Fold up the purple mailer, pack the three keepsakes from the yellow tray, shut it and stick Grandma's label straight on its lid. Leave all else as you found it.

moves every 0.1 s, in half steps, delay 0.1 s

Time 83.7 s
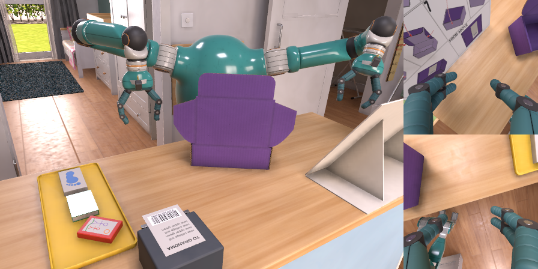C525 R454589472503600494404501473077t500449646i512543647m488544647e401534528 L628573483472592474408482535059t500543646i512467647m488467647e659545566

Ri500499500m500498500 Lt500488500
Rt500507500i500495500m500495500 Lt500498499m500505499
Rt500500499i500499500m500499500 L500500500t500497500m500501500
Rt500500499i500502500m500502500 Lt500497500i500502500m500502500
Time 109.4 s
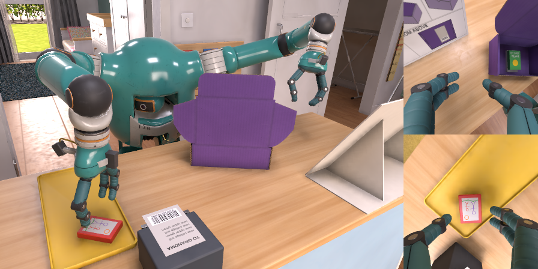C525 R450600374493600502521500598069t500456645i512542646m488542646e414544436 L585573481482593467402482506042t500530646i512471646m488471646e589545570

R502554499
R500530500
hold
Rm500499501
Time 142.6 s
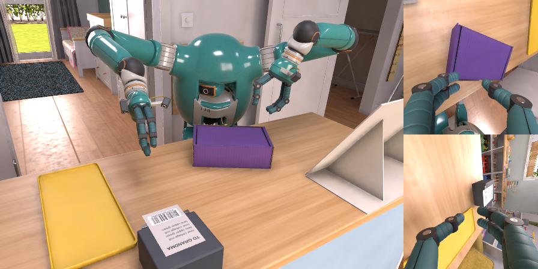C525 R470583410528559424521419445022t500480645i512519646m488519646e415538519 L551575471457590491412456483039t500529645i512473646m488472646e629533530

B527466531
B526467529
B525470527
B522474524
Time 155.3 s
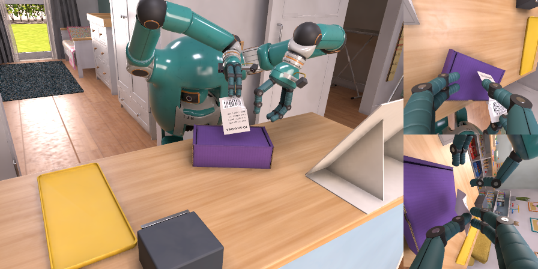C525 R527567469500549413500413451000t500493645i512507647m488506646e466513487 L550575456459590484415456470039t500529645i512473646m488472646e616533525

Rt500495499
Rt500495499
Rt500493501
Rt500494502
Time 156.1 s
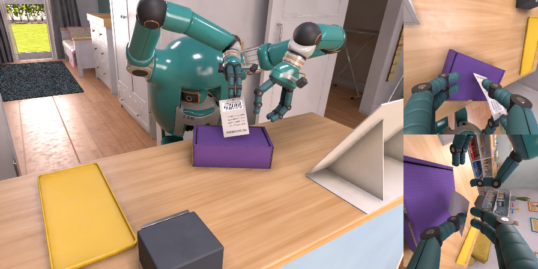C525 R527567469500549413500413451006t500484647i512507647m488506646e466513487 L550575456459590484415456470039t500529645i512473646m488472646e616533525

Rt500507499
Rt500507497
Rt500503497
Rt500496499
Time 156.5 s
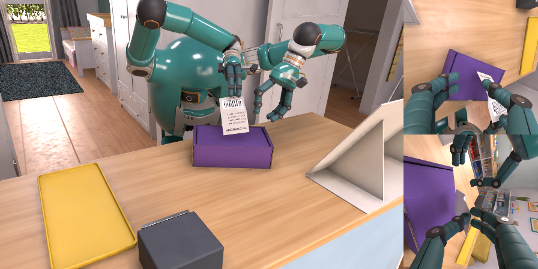C525 R527567469500549413500413451000t500491646i512507647m488506646e466513487 L550575456459590484415456470039t500529645i512473646m488472646e616533525

Rt500495499
Rt500494500
Rt500494500
Rt500495501
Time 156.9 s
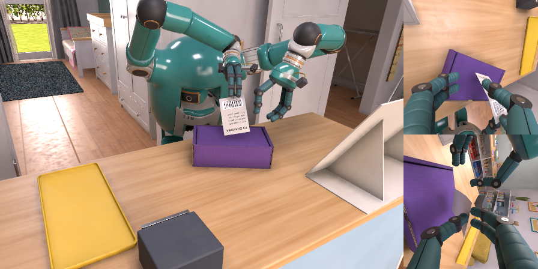C525 R527567469500549413500413451004t500486645i512507647m488506646e466513487 L550575456459590484415456470039t500529645i512473646m488472646e616533525

Rt500498502
Rt500503502
hold
Rt500505501
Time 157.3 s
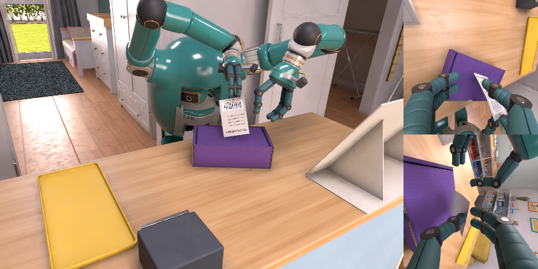C525 R527567469500549413500413451006t500484647i512507647m488506646e466513487 L550575456459590484415456470039t500529645i512473646m488472646e616533525

Rt500506500
Rt500506498
Rt500504497
Rt500497498
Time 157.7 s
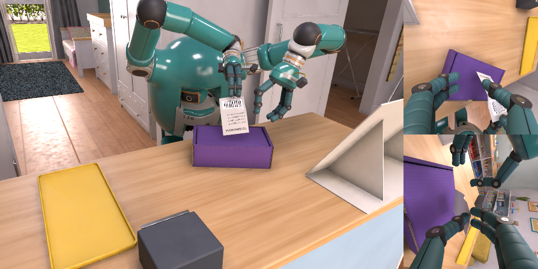C525 R527567469500549413500413451000t500491646i512507647m488506646e466513487 L550575456459590484415456470039t500529645i512473646m488472646e616533525

hold
Rt500494499
Rt500493500
Rt500494501
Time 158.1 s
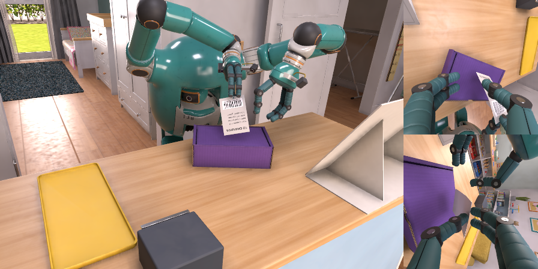C525 R527567469500549413500413451003t500486644i512507647m488506646e466513487 L550575456459590484415456470039t500529645i512473646m488472646e616533525

Rt500497503
Rt500504502
Rt500504502
Rt500505501
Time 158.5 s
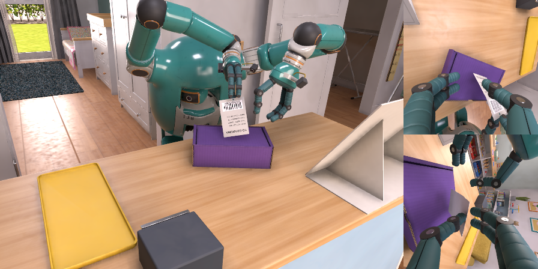C525 R527567469500549413500413451006t500484647i512507647m488506646e466513487 L550575456459590484415456470039t500529645i512473646m488472646e616533525

Rt500507499
Rt500507498
Rt500504497
Rt500497499
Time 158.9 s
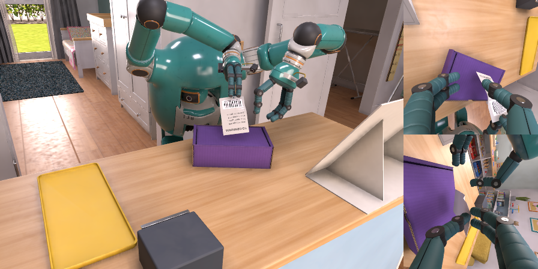C525 R527567469500549413500413451000t500491646i512507647m488506646e466513487 L550575456459590484415456470039t500529645i512473646m488472646e616533525

Rt500495499
Rt500495499
Rt500494500
Rt500495501
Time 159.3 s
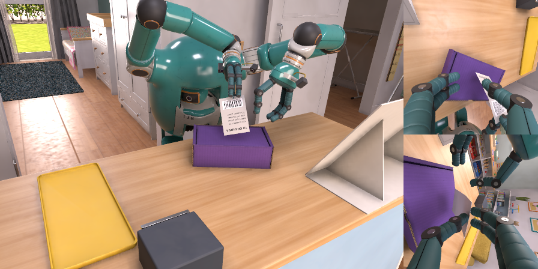C525 R527567469500549413500413451003t500487645i512507647m488506646e466513487 L550575456459590484415456470039t500529645i512473646m488472646e616533525

Rt500497502
Rt500501502
Rt500504502
hold
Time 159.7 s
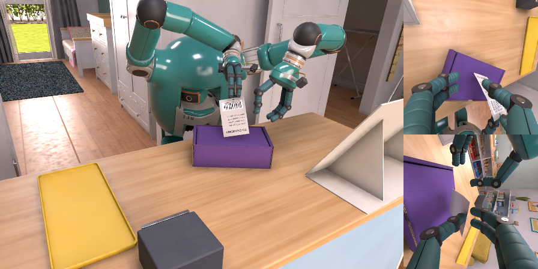C525 R527567469500549413500413451006t500484647i512507647m488506646e466513487 L550575456459590484415456470039t500529645i512473646m488472646e616533525

Rt500507500
Rt500507498
Rt500505497
Rt500497499
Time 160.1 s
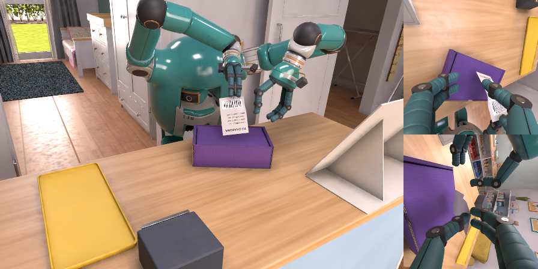C525 R527567469500549413500413451000t500491647i512507647m488506646e466513487 L550575456459590484415456470039t500529645i512473646m488472646e616533525

Rt500495499
Rt500495499
Rt500495499
Rt500495500
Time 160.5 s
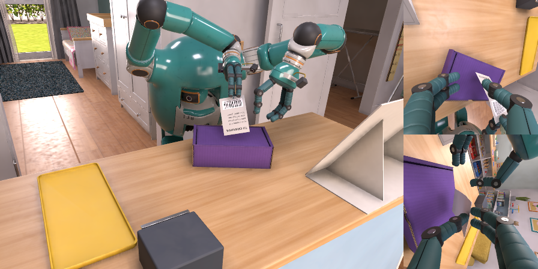C525 R527567469500549413500413451003t500487645i512507647m488506646e466513487 L550575456459590484415456470039t500529645i512473646m488472646e616533525

Rt500497501
Rt500500502
Rt500504502
hold
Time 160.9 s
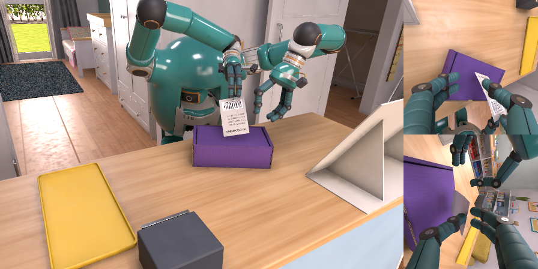C525 R527567469500549413500413451006t500484646i512507647m488506646e466513487 L550575456459590484415456470039t500529645i512473646m488472646e616533525

Rt500505501
Rt500505500
Rt500504499
Rt500501498
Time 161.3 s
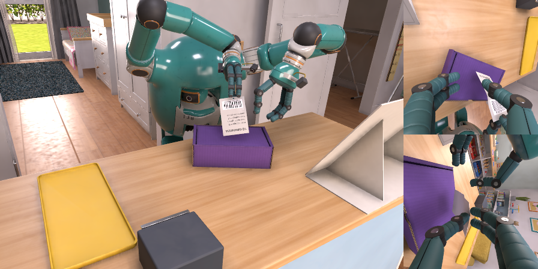C525 R527567469500549413500413451000t500489647i512507647m488506646e466513487 L550575456459590484415456470039t500529645i512473646m488472646e616533525

Rt500496499
Rt500495499
Rt500495499
Rt500495499
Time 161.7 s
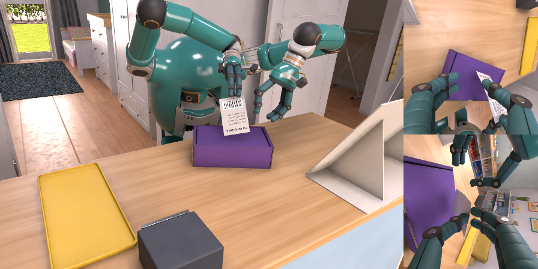C525 R527567469500549413500413451003t500487646i512507647m488506646e466513487 L550575456459590484415456470039t500529645i512473646m488472646e616533525

Rt500497500
Rt500504501i500503500m500504501
R498504501498500499500t500506501
R499506502496500499500t500507500i500503500
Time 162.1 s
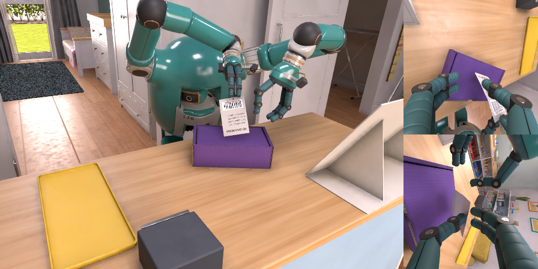C525 R527567469500548412500412452006t500485646i512508647m488508646e466513487 L550575456459590484415456470039t500529645i512473646m488472646e616533525

R501506502494500502500
R500504500
hold
hold
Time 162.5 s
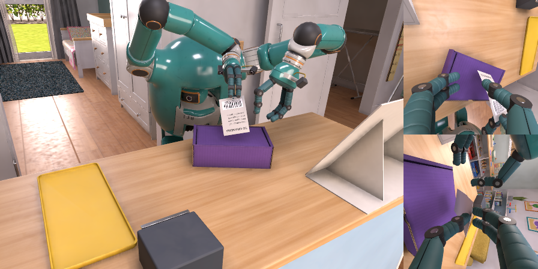C525 R527568469500546411500411454002t500491645i512510647m488510647e467513488 L550575456459590484415456470039t500529645i512473646m488472646e616533525

Rt500499500
hold
R502502499499500502500t500498500
R503504497500498508500
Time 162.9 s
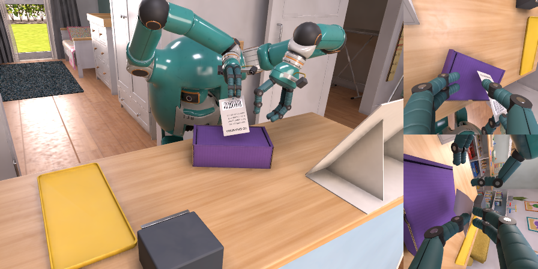C525 R527569469500546411500411454003t500490645i512510647m488510647e467513487 L550575456459590484415456470039t500529645i512473646m488472646e616533525

R505506495500496515500
R504510493499494519500t500499500
R506512492499494521500
R506514490499496521500
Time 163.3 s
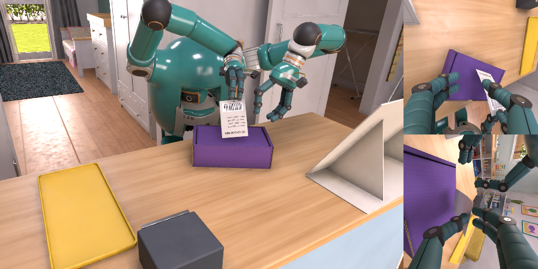C525 R527570468497545411512412455005t500488645i512510647m488510647e469514488 L550575456459590484415456470039t500529645i512473646m488472646e616533525

R506512490500496516500
R506510492499496513500
R503506495500498508500
hold
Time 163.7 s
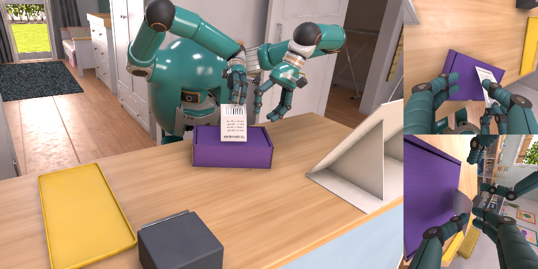C525 R529573466494545411523414455005t500488645i512510647m488510647e472515488 L550575456459590484415456470039t500529645i512473646m488472646e616533525

hold
R498502494500498500500
R497504488
R497508490500498500500
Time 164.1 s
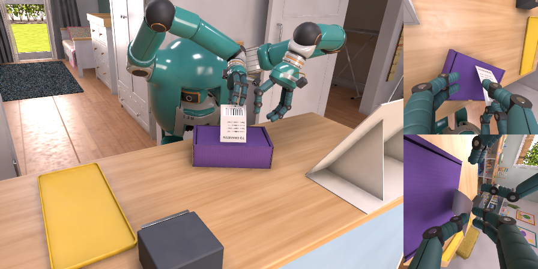C525 R528573465495545411525414455005t500488645i512510647m488510647e472515488 L550575456459590484415456470039t500529645i512473646m488472646e616533525

R499512498
R501516512
R501522525
R500526529
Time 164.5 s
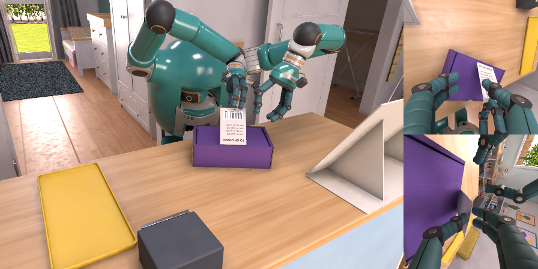C525 R528576466495545411525414455005t500488645i512510647m488510647e472516487 L550575456459590484415456470039t500529645i512473646m488472646e616533525

R500530529 L496502499
R499534527 L471508502
R498538523 L445516503
R499536519 L432522502
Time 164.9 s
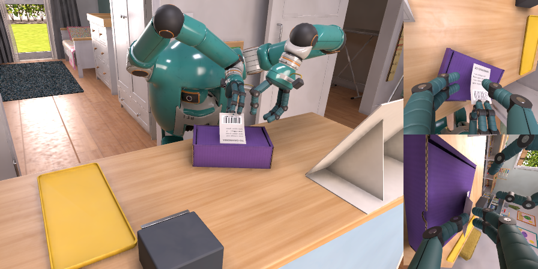C525 R528583472495545411525414456005t500488645i512510647m488510647e477519488 L546577456459590484415456470039t500529645i512473646m488472646e615533524

R500532515 L432522500
R501528512 L432520502
R500522508 L434522501e467492472
R499512504 L442534501
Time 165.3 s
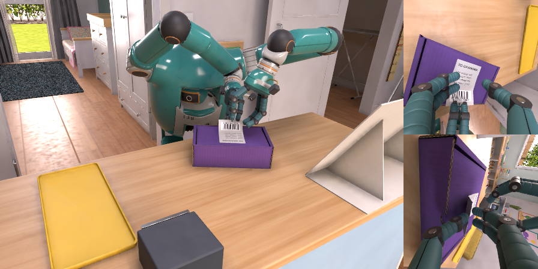C525 R528590475495545411525414456005t500488646i512510647m488510647e482523488 L531581456459590485415456470039t500529645i512473646m488472646e609533518

L455544502
R500502500 L471548502
L487544499
L496534501
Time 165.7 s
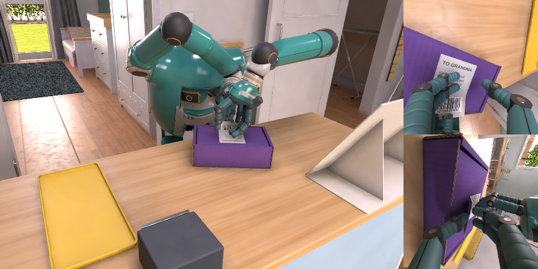C525 R528591475495545411525414456005t500488646i512510647m488510647e483524488 L522591456459590485415456470039t500529645i512473646m488473646e604534513

L501528502i500498501m500498501
L498526501i500495502m500495502
Li500493503m500493503
Rt500502499 Li500492503m500491504
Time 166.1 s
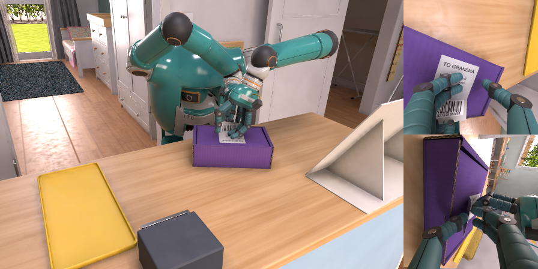C525 R528591476495545411525414456006t500487646i512510647m488510647e483524488 L522592456459590484415456470034t500529645i512478644m488478644e604535512

L498524501502500501500i500490504m500490505
Li500489504m500489505
Rt500502499 Li500488504m500488504
Rt500496499i500506500m500506500 Li500487504m500486504
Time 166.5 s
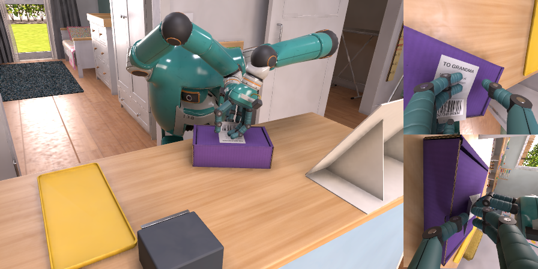C525 R528591476495545411525414456006t500487646i512510647m488510647e483524488 L522592456460590484415456470035t500529645i512477645m488478645e604535512

R499498498 Li500486504m500485504
Rt500495499 Li500485504m500484504
Ri500502500 L498526501i500485504m500484504
Rt500498500 Li500484504m500483505
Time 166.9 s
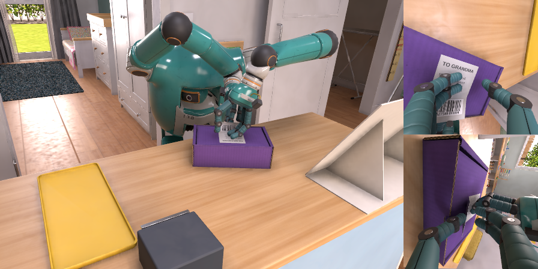C525 R528590475495545411525414456016t500483645i512516647m488515647e483524488 L522591456459590484415456470035t500529645i512476646m488477645e604535512

R498498501 Li500483503m500482504
R499498502 Li500483503m500482504
R499496502t500501500 Li500482503m500481504
R499496504 Lm500481504
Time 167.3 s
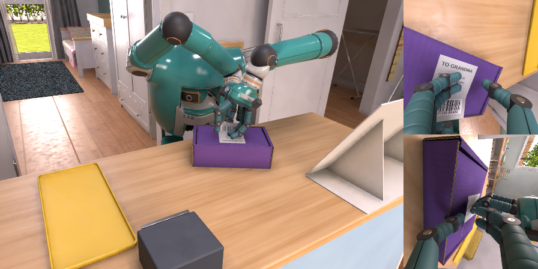C525 R528590476495545411525414456018t500481645i512516647m488516647e483524488 L522591456459590484415456470037t500529645i512475646m488475646e604535512

R498496507 Li500482503m500480503
R499498504t500502500 Li500481503m500480503
R501500502t500501500 Lm500480503
R501500504 Lm500479503
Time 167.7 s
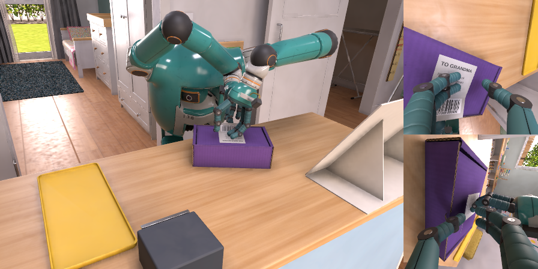C525 R528589477495545411525414456016t500482645i512516647m488516647e483523489 L522591456459590484415456470038t500529645i512474646m488474646e604535512

R501500504 Li500481502
R501500504 Li500480502m500479503
R501500504 Lm500478503
R501500504
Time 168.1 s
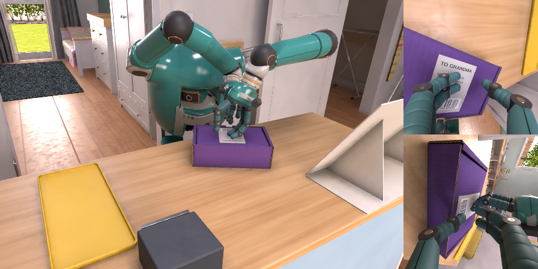C525 R528589479495545411525414456016t500483645i512516647m488516647e484523489 L522591456459590483415456470039t500529645i512473646m488474646e604535512

R499500504
R501500504 Li500480502m500478503
hold
hold
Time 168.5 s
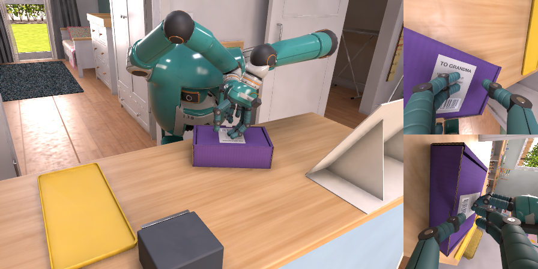C525 R528589480495545411525414456016t500483645i512516647m488516647e485523490 L521591456459590483415456470039t500529645i512473646m488473646e604535512

Lm500478503
Lm500477503
Li500480502
hold
R501502496
Lm500477503
R501502496 Li500479502
Lm500476503
hold
R500498500501502496500t500496500i500504500m500505500 L505530503
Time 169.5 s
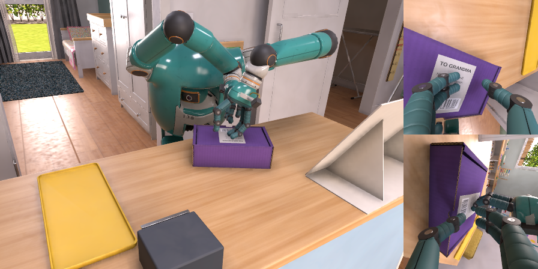C525 R528589479495545411525414456016t500483645i512516647m488516647e485523489 L521591456459590483415456470039t500529645i512472646m488473646e604535512

R493486512501506479500t500488500i500512500m500512500e492480508 L505512503
R482472526501510465500t500489500e485458521 L504492499
R468454525505510465500e462450514 L504490482
R452440515510510476500e433450498 L503498464i500490501m500485500
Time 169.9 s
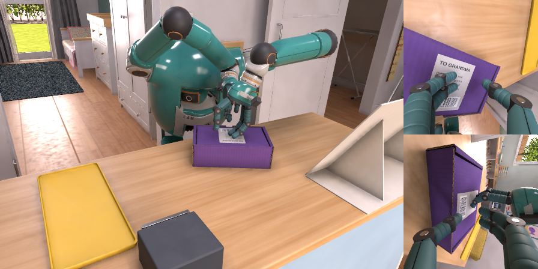C525 R526586482498545411510411455034t500474645i512524647m488525647e483519491 L521589456459590485415456470048t500529645i512463648m488465649e604535512

R443434503513506488500 L500516471i500499500m500493499
R441434497515504494500 L500530485i500505500m500499499
R445436496515504496500e402478483 L503536495i500508500m500503500
R445436494516504498500e403486485 L501540496i500509500m500505500
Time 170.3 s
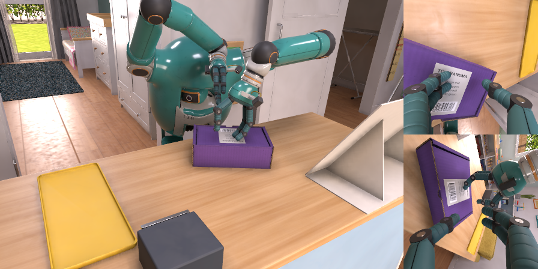C525 R515572485500553415497415447039t500471645i512528647m488528647e465509490 L522588452460590485415457469055t500529645i512457648m488457648e601535510

R442436491516504500500e401486494 Li500509500m500505501
R442436491516504498500e400484505 L495528495i500507500m500504501
R443436495516502498500 L495510497i500504500m500502502
R445436496514502498500 L497494503
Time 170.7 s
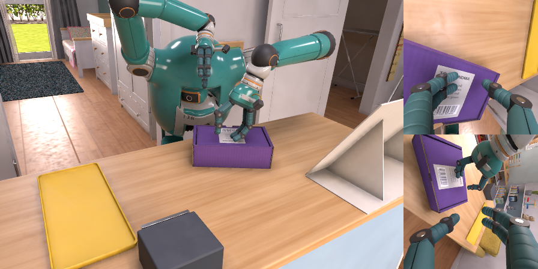C525 R503558485500563422494422437040t500471645i512528647m488528647e443506489 L522590451460591485415458469042t500529645i512471647m488469646e601536510

R451444497512504499500 L497482534i500501500m500499502e516482521
R460456498510504497500 L498480569m500501501
R477474500506502498500 L500490583m500503499
L500508577
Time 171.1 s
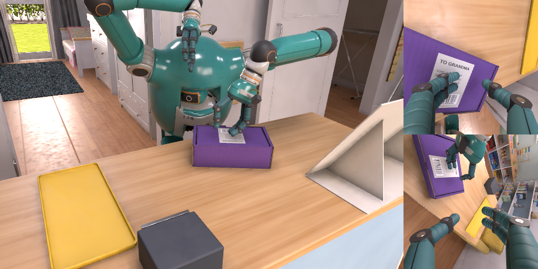C525 R492546485500570429491429430040t500471645i512528647m488528647e426506492 L521588459459590484415456470042t500529645i512472647m488469648e604533514

L501520548m500502499
L500526516
L501524502
L500518500
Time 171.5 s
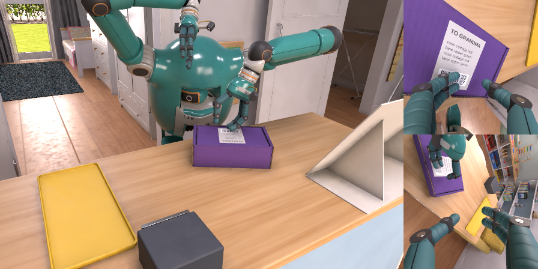C525 R491545485500571429491430430040t500471645i512528647m488528647e425506492 L522591469459590484415456470040t500529645i512472647m488472647e609533518

L500514500m500499500
L498510499i500497501
L498496499i500496501m500496501
L501476498i500495501
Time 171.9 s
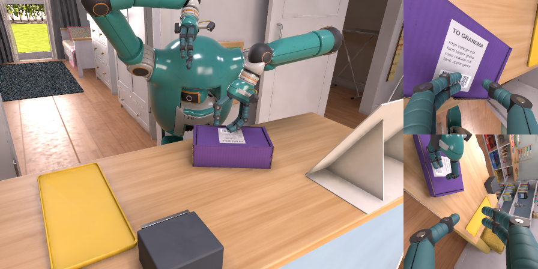C525 R491545485500571429491430430040t500471645i512528647m488528647e425506492 L522592470459590484415456470037t500529645i512475646m488475646e609533518

L517448495i500496501e507480519
L538428496i500499500m500500501
L566434492i500501500m500501500
L586452489
